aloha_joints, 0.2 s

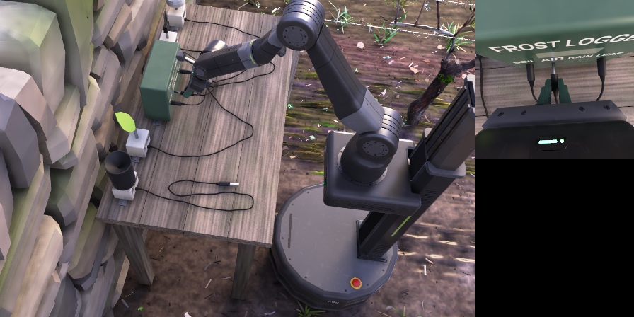R joints 13 50 78 11 27 159, 672 -189 74, 43 -1 -90, -2 -100 0, 13. Torso joints 470. Base. Camera 444 813 1334, 2 -52 -86, -99 -12 5
[0.230, 0.870, 1.363, 0.192, 0.474, 2.783, 0.12, 0.470, 0.000, 0.000, 0.000]

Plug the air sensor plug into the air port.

[0.231, 0.871, 1.359, 0.192, 0.477, 2.782, 0.00, 0.470, 0.000, 0.000, 0.000]
